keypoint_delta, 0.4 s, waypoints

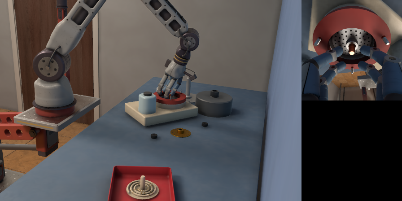R 84 459 1371, -30 94 17, -49 0 -87, 33, tips 18 -24 146, 18 25 146, -18 21 146, -18 -21 146. Camera 551, 1 34 94, 100 -4 0

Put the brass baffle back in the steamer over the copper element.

R500490499502500505498500497t500500501i500501501m500503500r500497500
